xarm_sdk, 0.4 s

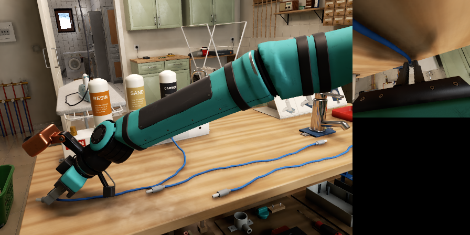R 415 818 24, 9 78 -62, -99 12 0, 13. Base. Camera -196 543 398, 95 -8 -30, -10 -99 -6
arm.set_servo_cartesian([415.4, 818.5, 24.4, 179.8, 51.5, -96.9])
arm.set_gripper_position(101)
base.move(0.0, 0.0, 0.0)

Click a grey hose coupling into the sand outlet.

arm.set_servo_cartesian([446.8, 761.5, 85.4, 179.7, 49.4, -108.4])
arm.set_gripper_position(3)
